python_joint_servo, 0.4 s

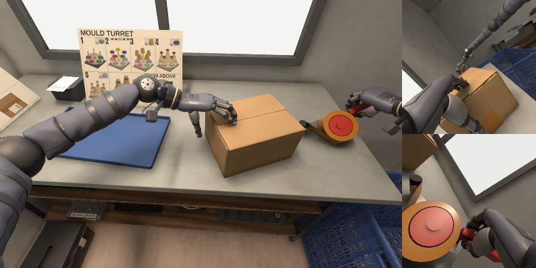R joints 75 68 -82 66 127 -25 -64, 688 -501 869, 50 -7 -86, 77 49 41, 16, tips 15 29 124, 21 61 125, 4 60 125, -13 60 122, -28 59 109. L joints 69 34 -69 88 121 -50 -52, 538 -15 898, -2 -49 -87, -7 87 -49, 96, tips 15 11 123, 21 -101 125, 4 -105 125, -13 -105 121, -28 -103 103. Torso joints 576. Base. Head 4 46. Camera 130 5 1289, 70 4 -72, 6 -100 0
right.servo_j([1.304, 1.178, -1.428, 1.153, 2.209, -0.429, -1.116])
right.gripper.move(0.016)
right.move_thumb(0.015, 0.029, 0.124)
right.move_index(0.021, 0.061, 0.125)
right.move_middle(0.004, 0.060, 0.125)
right.move_ring(-0.013, 0.060, 0.122)
right.move_little(-0.028, 0.059, 0.109)
left.servo_j([1.198, 0.594, -1.200, 1.540, 2.111, -0.864, -0.900])
left.gripper.move(0.096)
left.move_thumb(0.015, 0.011, 0.123)
left.move_index(0.021, -0.101, 0.125)
left.move_middle(0.004, -0.105, 0.125)
left.move_ring(-0.013, -0.105, 0.121)
left.move_little(-0.028, -0.103, 0.103)
torso.move(0.576)
base.move(0.000, 0.000, 0.000)
head.move(0.062, 0.800)

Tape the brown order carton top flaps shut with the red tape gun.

right.servo_j([0.850, 1.140, -0.853, 1.181, 2.688, -0.481, -1.899])
right.gripper.move(0.001)
right.move_thumb(0.014, 0.061, 0.111)
right.move_index(0.020, 0.044, 0.119)
right.move_middle(0.004, 0.052, 0.122)
right.move_ring(-0.012, 0.055, 0.121)
right.move_little(-0.028, 0.058, 0.109)
left.servo_j([1.204, 0.589, -1.217, 1.527, 2.096, -0.875, -0.892])
left.gripper.move(0.083)
left.move_thumb(0.015, 0.011, 0.124)
left.move_index(0.020, -0.090, 0.127)
left.move_middle(0.004, -0.100, 0.127)
left.move_little(-0.029, -0.104, 0.103)
